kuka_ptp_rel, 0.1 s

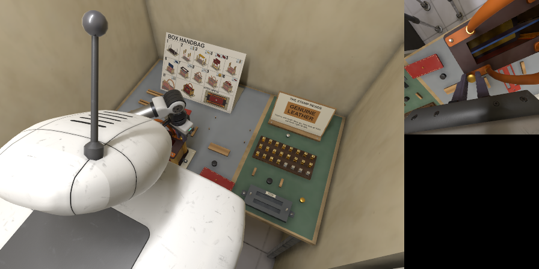R joints -95 90 84 136 85 94 152, 535 148 144, 0 -1 -100, 23 97 -1, 18. Torso joints 673. Base. Camera 96 -206 1007, 47 27 -84, 44 -89 -4

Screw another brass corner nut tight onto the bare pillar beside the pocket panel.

PTP_REL {A1 -0.06, A2 0.33, A3 0.13, A4 0.05, A5 -0.07, A6 -0.39, A7 -11.52}
GRIP(33.3)
